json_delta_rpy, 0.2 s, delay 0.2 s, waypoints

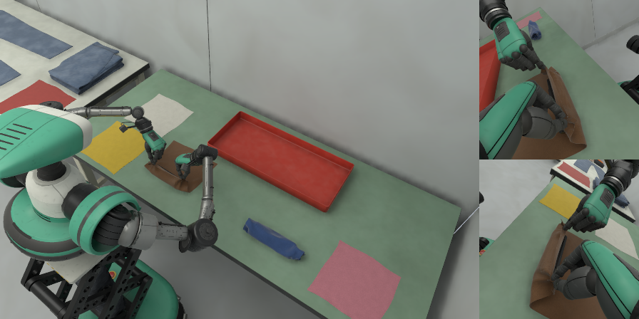R 457 -87 65, -17 3 -98, 7 100 2, 0, tips 10 41 124, 18 48 125, 6 45 63, -10 43 56, -22 42 51. L 449 75 58, -24 0 -97, -2 100 0, 0, tips 14 -40 125, 16 -54 126, 6 -45 63, -10 -43 56, -22 -42 51. Base. Camera -198 -805 1274, 55 36 -76, 58 -82 3

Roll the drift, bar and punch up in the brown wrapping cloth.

{"right": {"position": {"x": 21.7, "y": -0.2, "z": -23.2}, "rotation": {"roll": -0.1, "pitch": 6.3, "yaw": 0.0}, "thumb": {"thumb_x": 8.0, "thumb_y": 22.5, "thumb_z": -9.0}, "index": {"index_x": 3.5, "index_y": -21.6, "index_z": -11.0}, "middle": {"middle_x": 0.0, "middle_y": -0.3, "middle_z": 0.6}, "ring": {"ring_x": -0.5, "ring_y": -0.4, "ring_z": 0.1}, "little": {"little_x": 0.6, "little_y": -0.9, "little_z": 0.3}}, "left": {"position": {"x": 19.6, "y": -0.6, "z": -17.6}, "rotation": {"roll": 0.3, "pitch": 4.6, "yaw": 0.0}, "grip": 0.01, "thumb": {"thumb_x": 6.8, "thumb_y": -40.0, "thumb_z": -22.7}, "index": {"index_x": 8.4, "index_y": 38.4, "index_z": -24.4}, "middle": {"middle_x": 0.0, "middle_y": 0.5, "middle_z": 0.3}, "ring": {"ring_x": -0.1, "ring_y": -0.3, "ring_z": -0.2}, "little": {"little_x": 0.7, "little_y": 0.8, "little_z": 0.8}}, "base": {"forward": 0.1, "left": 0.8, "turn_left": 0.0}}
